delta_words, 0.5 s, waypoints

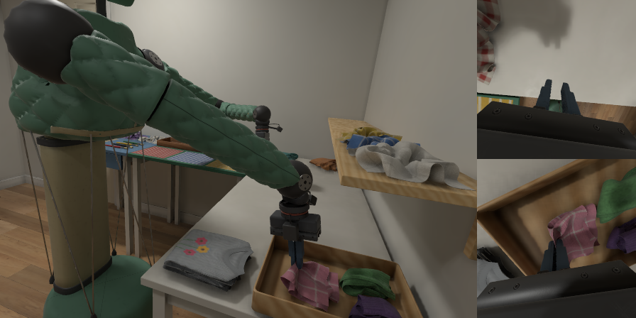R 174 386 534, 16 98 -9, 86 -19 -47, 3. L 147 296 1221, 12 98 -19, -34 -14 -93, 20. Base. Camera 1213, 2 25 97, 100 -8 0

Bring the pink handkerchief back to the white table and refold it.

R right 9 up 89 away 7 tipnear 6 cw 3 tipright 10 close 3 L right 0 B500500500
